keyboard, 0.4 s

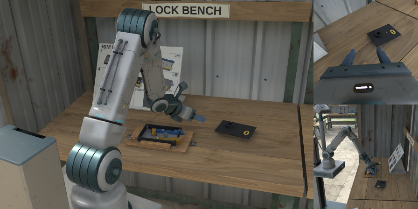R 125 669 1245, 66 57 49, 59 0 -81, 66. Base. Camera 754, -2 44 90, 100 5 0

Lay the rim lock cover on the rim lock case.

> d85 f5 w9 e4
